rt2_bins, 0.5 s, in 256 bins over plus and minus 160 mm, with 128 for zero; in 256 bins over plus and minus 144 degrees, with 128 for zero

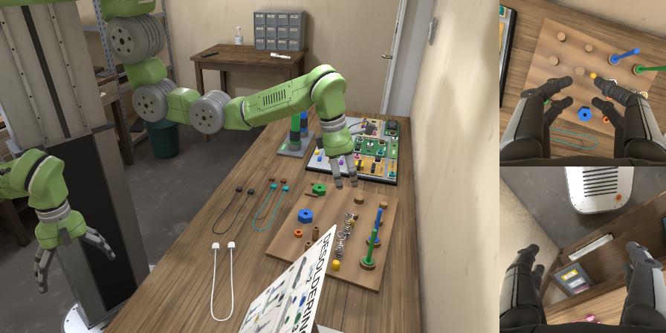R 272 -146 842, 0 0 -100, 9 100 0, 126, tips 18 -74 147, 18 74 147, -18 74 147, -18 -74 147. L 589 448 943, 23 18 -96, 63 -77 1, 31, tips 19 24 146, 18 -23 147, -18 -23 147, -18 23 146. Base. Camera 959 -232 1427, -63 58 -51, 69 72 -3

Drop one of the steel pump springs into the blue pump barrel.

0 128 128 128 128 128 128 0 128 128 128 128 128 128 128 128 128 128 128 128 174 98 107 130 127 123 191 128 128 128 128 128 128 128 128 128 128 128 128 128 128 128
